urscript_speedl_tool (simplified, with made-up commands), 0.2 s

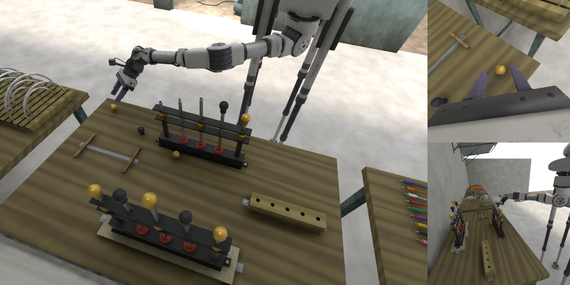R -421 652 778, -59 70 -40, -55 1 84, 51. Base. Camera 1556, 4 78 62, 100 -5 0

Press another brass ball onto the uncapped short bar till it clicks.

speedl(in_tool([-0.002, 0.006, 0.011, -0.01, 0.00, 0.01]), a=5)
rq_move(136)
set_base([0.000, 0.000, 0.00])
